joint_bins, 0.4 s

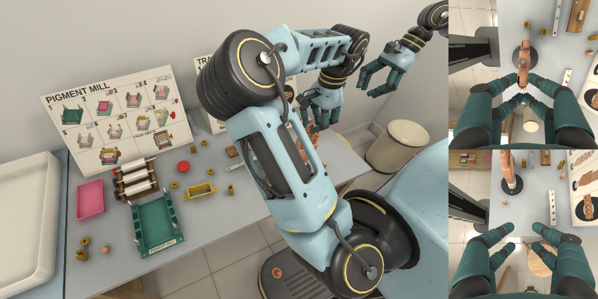R joints 89 79 -72 115 -59 87 -140, 403 -242 237, 1 50 -87, 100 -2 0, 26, tips 18 -21 131, 19 21 131, -19 21 131, -19 -21 131. L joints 131 16 -109 106 -50 77 78, 356 1 229, -4 1 -100, 100 2 -4, 10, tips 19 12 130, 19 -14 130, -19 -5 130, -19 5 130. Torso joints 668. Base. Camera 60 401 676, 57 -23 -79, -41 -91 -3

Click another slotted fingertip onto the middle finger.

128 128 128 127 128 128 128 60 128 128 128 128 128 128 128 128 128 128 128 128 127 127 127 128 127 127 128 0 128 128 128 128 128 128 128 128 128 128 128 128 128 128 128 128
